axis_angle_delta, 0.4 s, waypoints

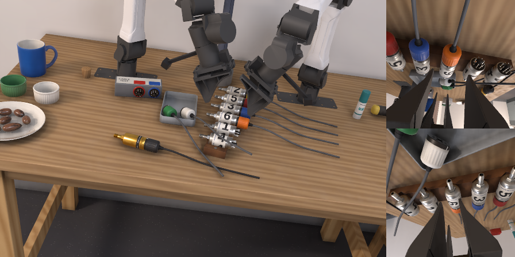R 288 -42 88, 11 46 -88, -98 21 -1, 25. L 315 83 86, -10 -52 -85, 98 -21 1, 50. Camera 1295 -109 637, -84 3 -55, -4 99 13

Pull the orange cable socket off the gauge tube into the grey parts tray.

right position: 0.4 1.7 -7.1; rotation: 0.95 -0.16 -0.28 1.1
left position: -0.4 -1.4 -5.7; rotation: -0.99 0.11 -0.02 2.0
